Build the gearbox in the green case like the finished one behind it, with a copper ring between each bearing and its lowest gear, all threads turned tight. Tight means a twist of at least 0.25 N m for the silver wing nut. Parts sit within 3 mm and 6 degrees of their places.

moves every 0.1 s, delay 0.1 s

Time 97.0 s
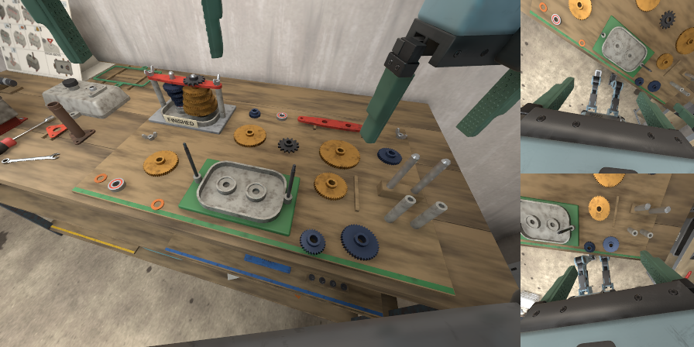C551 R547539294499600500600501509110e617508274 L475520298501600500599499510110e412502274 E494550

hold
B501502498
B503506492
B507512485
B510518477
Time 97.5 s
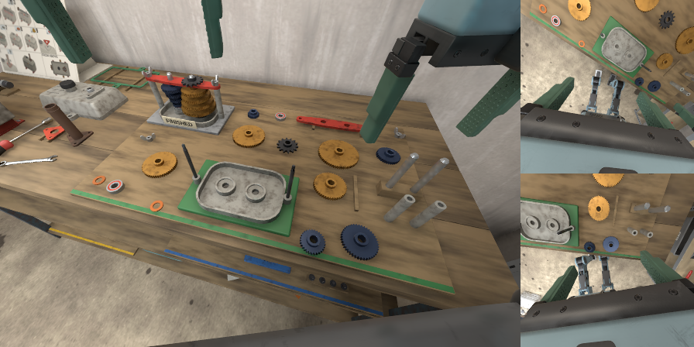C551 R547539294499600500600501509110e617508274 L475520298501600500599499510110e411502273 E494550

B513524470
B516528465
B518531461
B519532459
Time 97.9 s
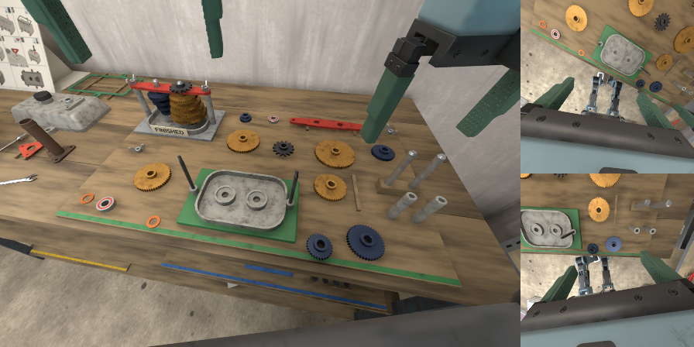C551 R547539294499600500600501509110e618508275 L475520298501600500599499510110e412502272 E494550

B520533458
B520534457
B519533458
B517530461
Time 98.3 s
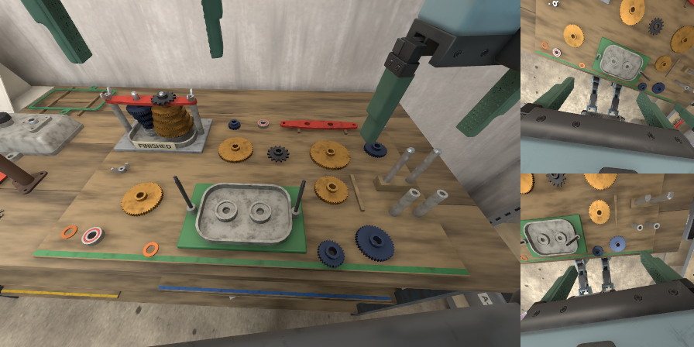C551 R547539294499600500600501509110e618508275 L475520298501600500599499510110e413502271 E494550

B516527466
B513522471
B510517477
B507512485
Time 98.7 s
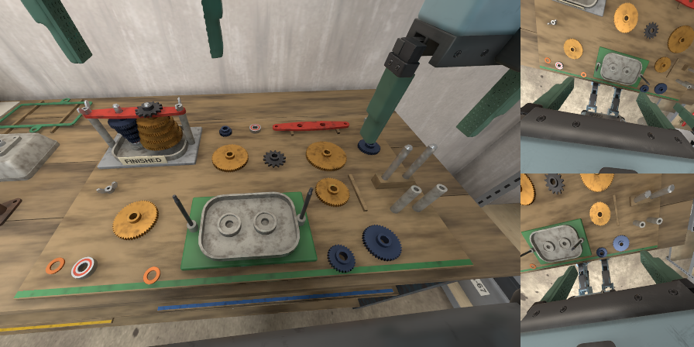C551 R547539293499600500600501509110e618508274 L475520298501600500599499510110e412502272 E494550

B503507493
hold
hold
hold
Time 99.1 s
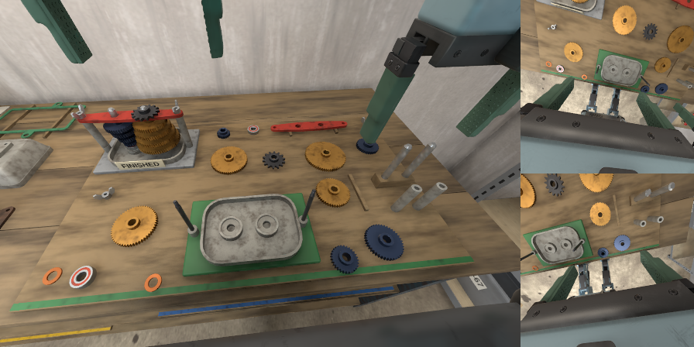C551 R547539294499600500600501509110e617508274 L475520298501600500599499510110e412502274 E494550

hold
hold
hold
hold
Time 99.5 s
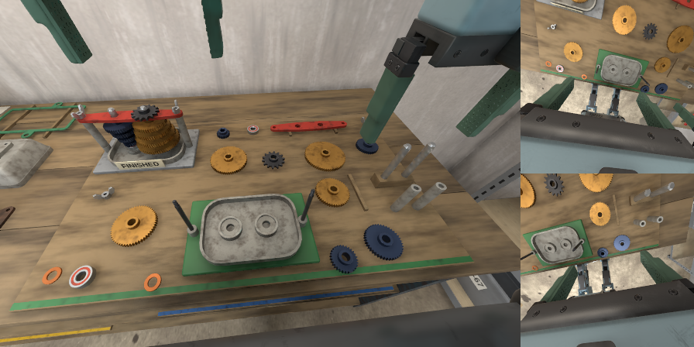C551 R547539294499600500600501509110e617508274 L475520298501600500599499510110e412502274 E494550

E502499
E511497
E522493
E524493
hold
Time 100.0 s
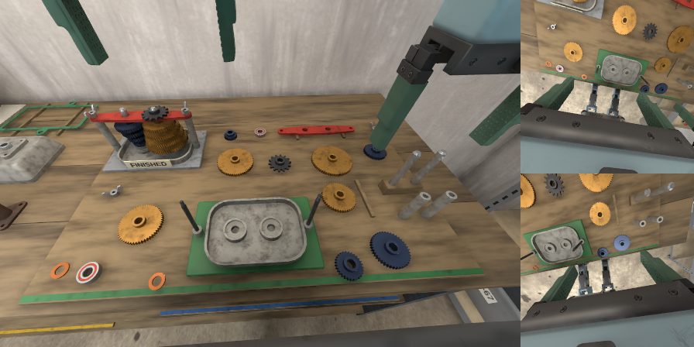C550 R550540291499600500600501503110e620508267 L479520299501600500600499505110e414502278 E498549

hold
hold
hold
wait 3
R496505508500501500497 L494507497500502500496e491500497
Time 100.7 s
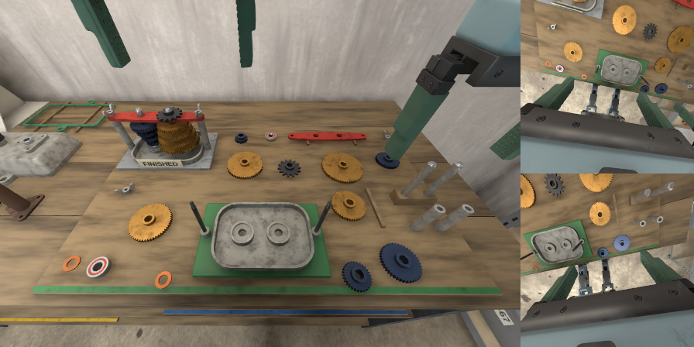C549 R553540288499600500600501499110e621508262 L482521300501600500600499500110e416502282 E500549

R490510517501502500489 L487517494499506500487e480502494
R483517529502502500500 L476529490499510500500e469512495
R477524540503503500492 L467539486499513500491e460524496
R474528547503504500500 L463545484499515500500e455524489
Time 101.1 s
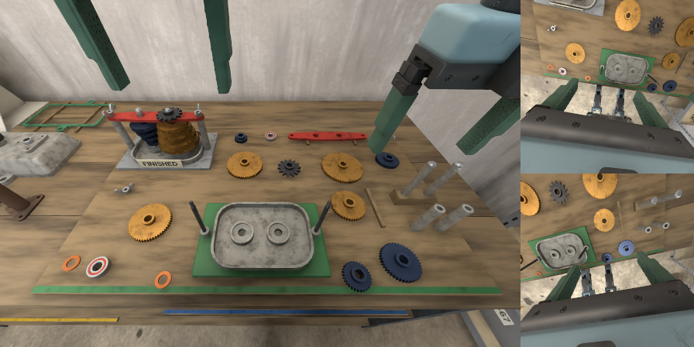C549 R549544296499600502600501497099e617509267 L476528297501600500600499492097e408505280 E500549

R472529549503505500491 L462547483498516500490e455523484
R473529549504505500500 L463546482498516501500e459527484
R473530549504504500492 L463547482498516501491e460531482
R473530549504504500500 L462547483498516501500
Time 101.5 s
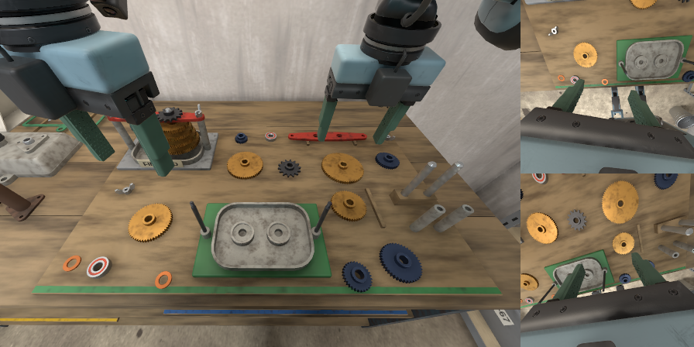C549 R538557317500600506600500490082e604513279 L460548290500600498595499469078e389516274 E500549

R472529550504505500492 L462546483498516501490
R472530550504505500500 L463547483499516501500
R472529549504504500491 L464547483499515500491
R472529550504504499500 L464546484499515500500
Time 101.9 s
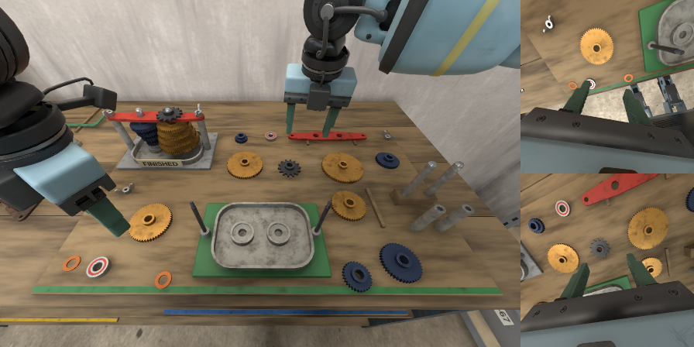C549 R526570339502599510599500484066e587520289 L443569282498600496584500446058e373531263 E500549

R473529549504505499493 L467543485499514501500
R477526542503504500500 L478532490499510501500
R481523535503503500500 L490520495500505501500
R484521530503503500497 L496512498500502500500e496501492
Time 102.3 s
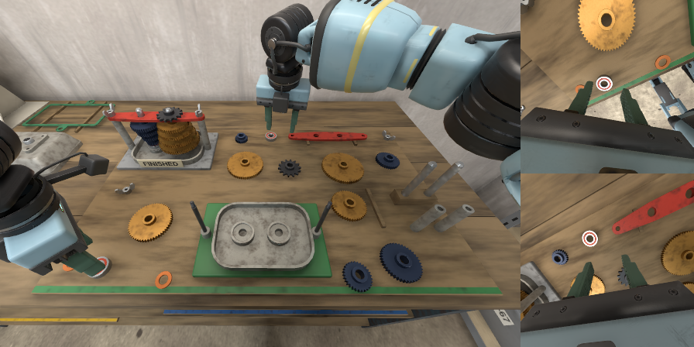C549 R515582359504599514597499477050e565529295 L430588276496600496572500431049e363541248 E500549

R488519523 L497506498500501500497
R492515515502501500500
R496508507 L500500500
R499502502501501500500
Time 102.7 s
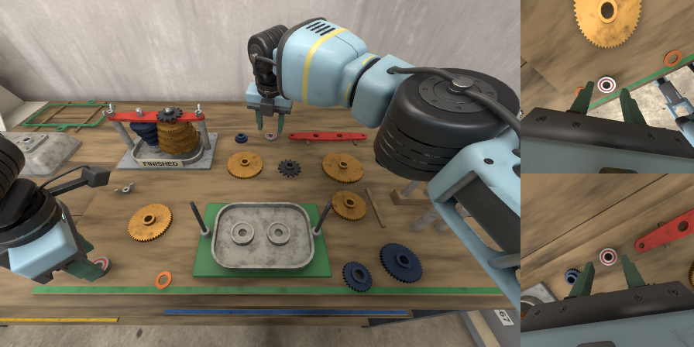C549 R510590369505599516597500475047e548537294 L429591275496600496571500429046e361542246 E500549

hold
hold
hold
hold
R503505501 L500506500
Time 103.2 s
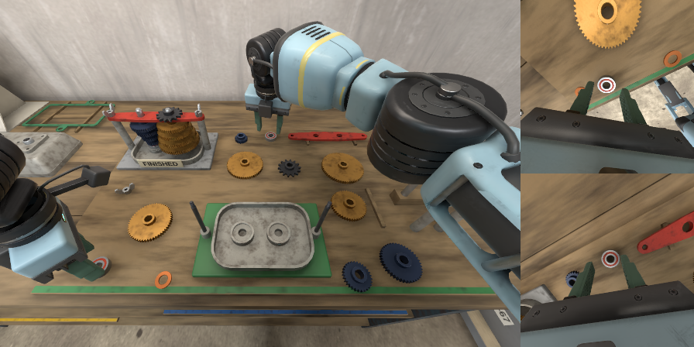C549 R509591369505598517597500474047e547537294 L428591275496600496571500429046e361542246 E500549

R505510501 L499512500
R504513500 L499514500
R502512500 L499512500
R500507500 L500507500
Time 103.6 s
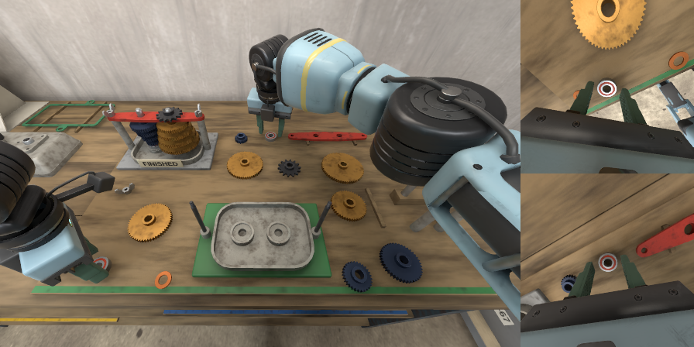C549 R511594369505598517596500474047e549539295 L428595275496600496571500429046e361543245 E500549

R500502500 L500503500
hold
hold
R500500500500500500460 L500500500500500500460
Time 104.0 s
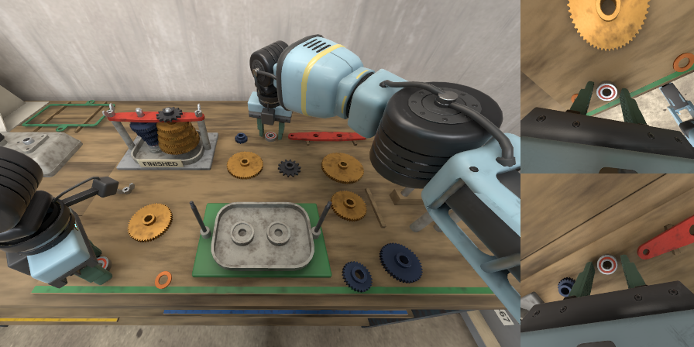C549 R511596369505598517596500474047e549540295 L428597275496600496571500429046e361544245 E500549

R500500500500500500460 L500500500500500500460
R500500500500500500460 L500500500500500500460
R500500500500500500490 L500500500500500500490
R500500500500500500490 L500500500500500500490
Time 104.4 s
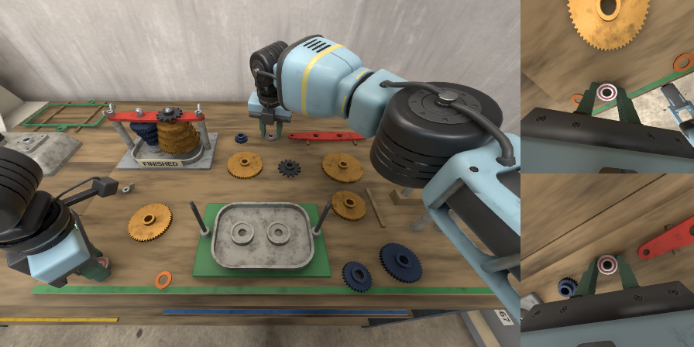C549 R511596369505598517596500474034e549540295 L428597275496600496571500429034e361544245 E500549

R500500500500500500490 L500500500500500500490
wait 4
L500491500
L500481501
L503467501
L509455502
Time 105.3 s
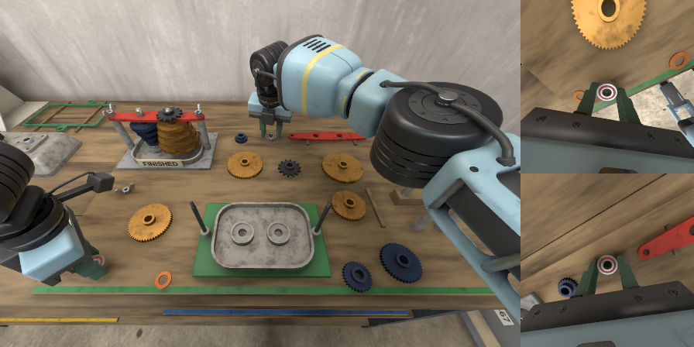C549 R511596369505598517596500474034e549540295 L428593275496600496571500429034e361543245 E500549

Re500500500 L519451505e515477527
L530455507e524474537
R500500500 L541464509e533473544
L548473511
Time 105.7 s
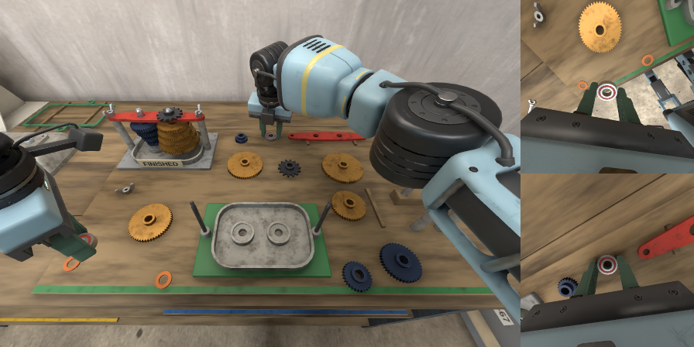C549 R511596369505598517596500474034e549540295 L436573277496600496571500429034e367534256 E500549

L553480512
L554484512500500500500
L555486512
L556487513e551483529
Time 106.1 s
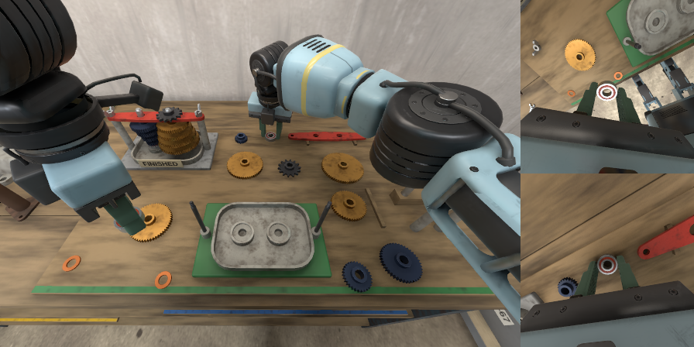C549 R511596369505598517596500474034e549540295 L462562283495600495571500429034e393523279 E500549

L555494513e552487524
L553503512e549493520
L545522510
L533540507
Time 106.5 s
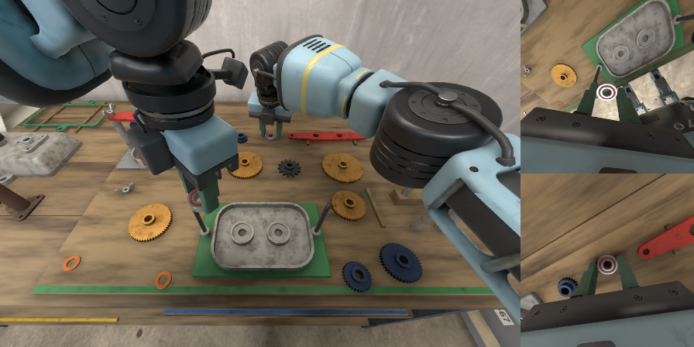C549 R511596369505598517596500474034e549540295 L483560288495600495571500429034e410519287 E500549

L518550504
L506550502
L500538500
L499524500e498510502
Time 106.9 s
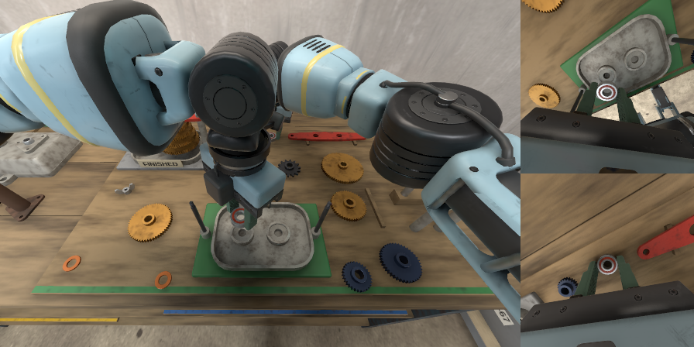C549 R511596369505598517596500474034e549540295 L493582290495600495571500429034e419531293 E500549

L500512500
L500503500
hold
hold
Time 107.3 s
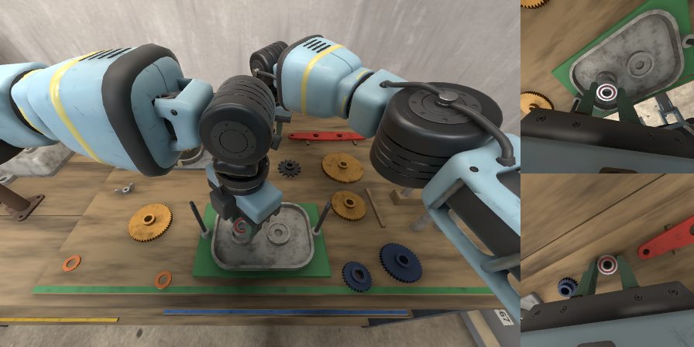C549 R511596369505598517596500474034e549540295 L493587290496600496571500429034e419532293 E500549

L498502501
L498505501
L498508500
L499510500
L500510500
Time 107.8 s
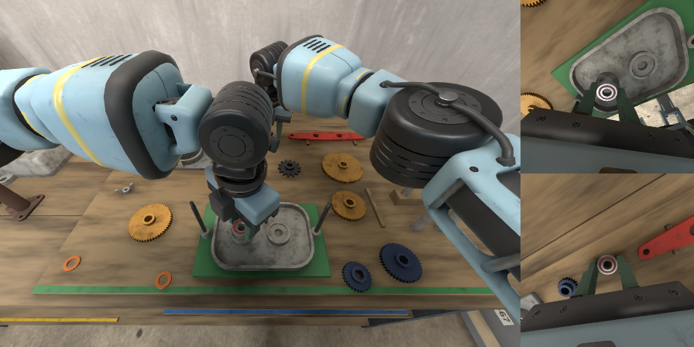C549 R511596369505598517596500474034e549540295 L492589290495600496571500429034e418533293 E500549

L500508500
L500505500
hold
hold
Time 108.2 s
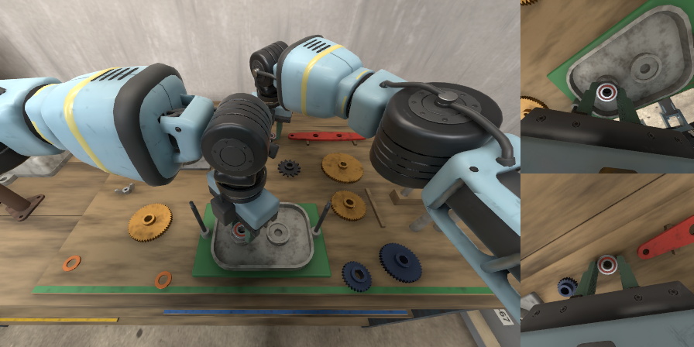C549 R511596369505598517596500474034e549540295 L492591291496600496571500429034e418535293 E500549

hold
L500503500
hold
hold
L500502500
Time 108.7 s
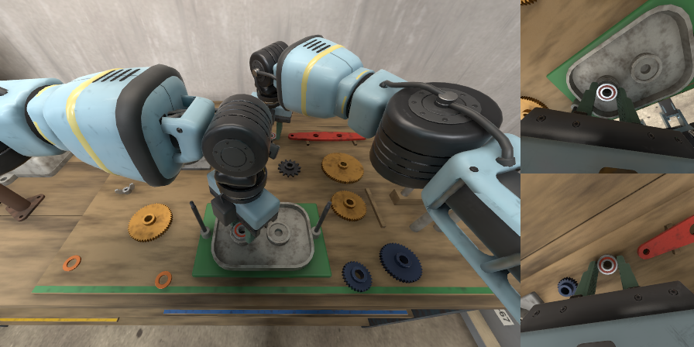C549 R511596369505598517596500474034e549540295 L492592291496600496571500429034e418535293 E500549

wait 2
L500501500500500500513
hold
L500500500
hold
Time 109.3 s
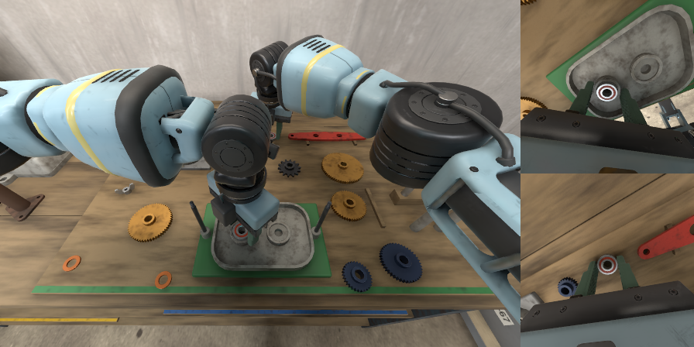C549 R511596369505598517596500474034e549540295 L492592291496600496571500429047e418535293 E500549

L500496500
R500499500 L500492500
R500491499 L500480500
R500483497500501500500 L500469501
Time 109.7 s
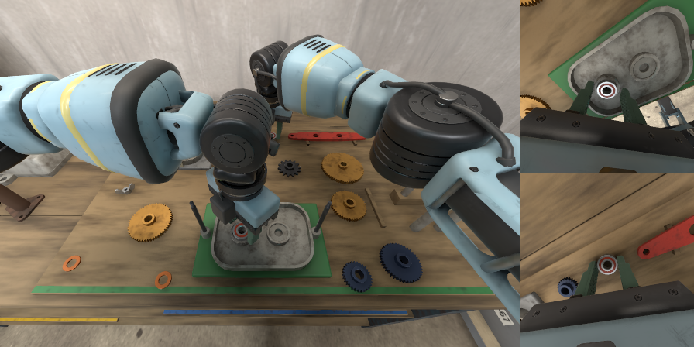C549 R511596369505598517596500474034e549540295 L492589290496600496571500429047e418534293 E500549

R500479487500503500500 L498463500
R500480475500505500500e530476501 L497461500e499478495
R501482469500506500500e532476499 L496462499e497477494
R501486461499508500500 L486464498e488479491
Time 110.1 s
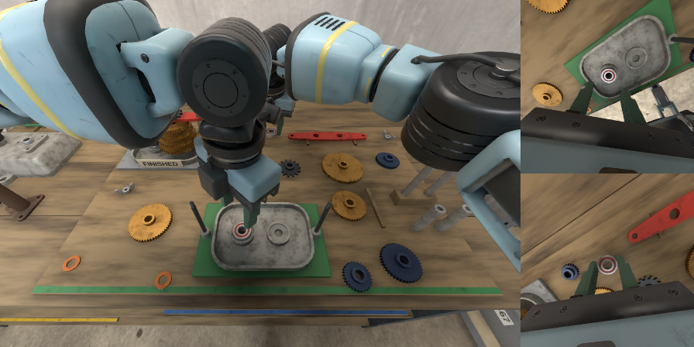C549 R511587362506598518595500469034e557533295 L491573291496600496571500429047e417526291 E500549

R501490454499509500500 L473467497501500500500e475485488
R500493449499509500500 L462475494501500499497e465493485
R500495444499510500500 L451491492e453502480
R500495440499511500500 L444504491500500500500
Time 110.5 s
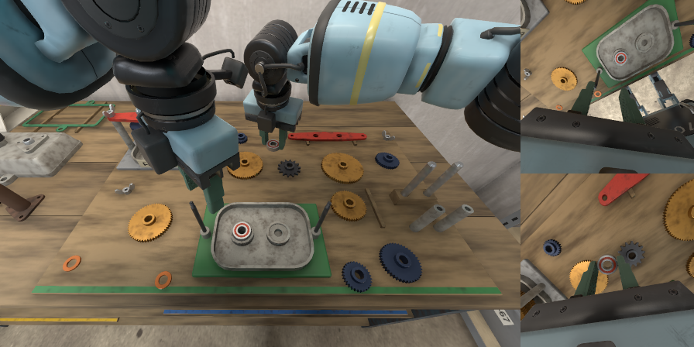C549 R511583342508598517590500456034e570524294 L478560288497600497571500429044e407520286 E500549

R500495438499511500500 L441511491
R500495438499511500500 L442515491501500499500
R500496438499512500500e505485494 L442516491
R500498439499512499500e500483494 L443516491500500500497
